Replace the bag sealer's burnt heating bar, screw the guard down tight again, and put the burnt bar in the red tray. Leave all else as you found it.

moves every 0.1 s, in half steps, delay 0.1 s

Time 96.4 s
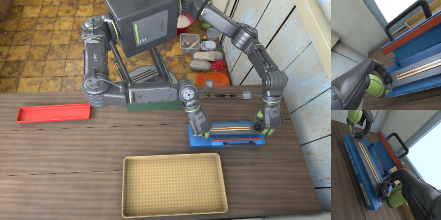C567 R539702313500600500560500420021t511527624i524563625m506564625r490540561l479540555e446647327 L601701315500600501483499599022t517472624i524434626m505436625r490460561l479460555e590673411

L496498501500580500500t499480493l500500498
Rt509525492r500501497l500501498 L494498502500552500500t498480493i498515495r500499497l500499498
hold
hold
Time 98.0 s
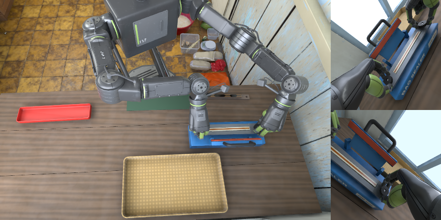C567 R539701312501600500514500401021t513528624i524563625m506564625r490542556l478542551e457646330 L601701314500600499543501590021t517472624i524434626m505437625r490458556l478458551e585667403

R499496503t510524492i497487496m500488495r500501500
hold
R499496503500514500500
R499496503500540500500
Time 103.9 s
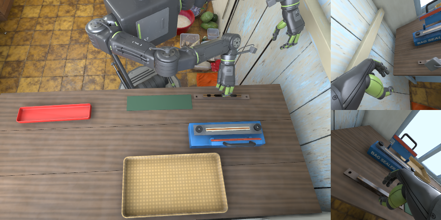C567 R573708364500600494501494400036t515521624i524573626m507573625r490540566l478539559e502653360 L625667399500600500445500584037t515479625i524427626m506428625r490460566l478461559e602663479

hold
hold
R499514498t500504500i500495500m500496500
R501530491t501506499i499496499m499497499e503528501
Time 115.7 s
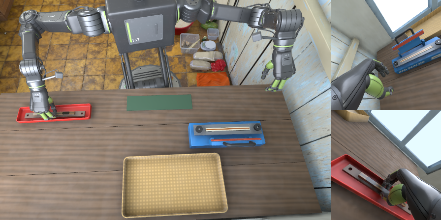C567 R374716335500600493508493401010t516535624i523560625m506559625r489543556l478541551e347676434 L600667348500600500478500598037t515479625i524427626m506428625r490460566l478461559e608663431

R501502502t500496500i500504500m500504500
R500482504t500489500i500511500m500511500r500499502l500499502
R501456508t500486500i500512500m500515500r501496503l501497503
R500430511502500499500t500491500i500508500m501509500r500499505l501498505e500500494
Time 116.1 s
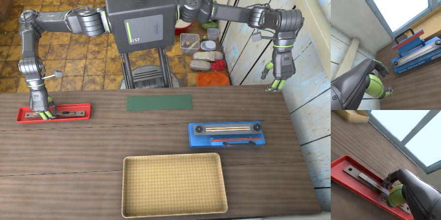C567 R374714336501600493508493401025t515528624i523567625m506567625r490542557l478541552e347676434 L600667348500600500478500598037t515479625i524427626m506428625r490460566l478461559e608663431

R501416513i500502500r500499503e498502490
R499412513t500500501m500499501r500501505e497498486
R499416513m500499501l500500502e494494485
R500432511e494492481
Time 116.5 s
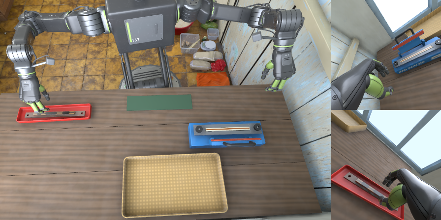C567 R374696339501600494507494400036t515521624i523572625m506573625r490541563l479539556e347676433 L600667348500600500478500598037t515479625i524427626m506428625r490460566l478461559e608663431

R500452506r500500502l500500502e496494480
R501474502
Rr500499501l501500502
Rr500499501
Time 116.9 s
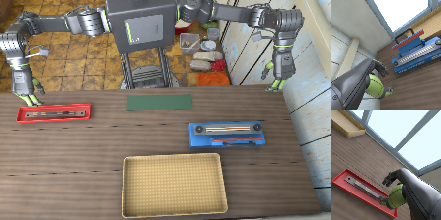C567 R374687340501600494507494400036t515522625i523572625m506572625r490541565l478539559e346675429 L600667348500600500478500598037t515479625i524427626m506428625r490460566l478461559e608663431

hold
hold
hold
hold
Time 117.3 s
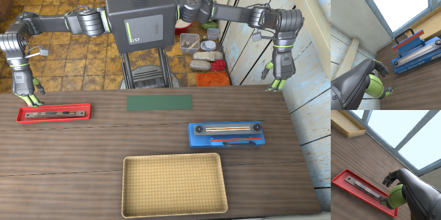C567 R374687340501600494508494400036t515521625i523572625m506572625r490540566l479539560e346675429 L600667348500600500478500598037t515479625i524427626m506428625r490460566l478461559e608663431

hold
R500498500
hold
hold
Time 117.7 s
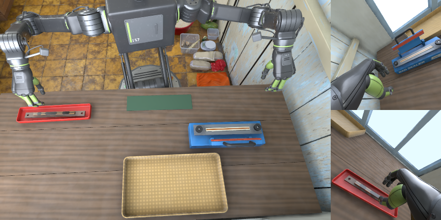C567 R374687340501600494508494400036t515521625i523572625m506572625r490540566l479539560e346675429 L600667348500600500478500598037t515479625i524427626m506428625r490460566l478461559e608663431

done
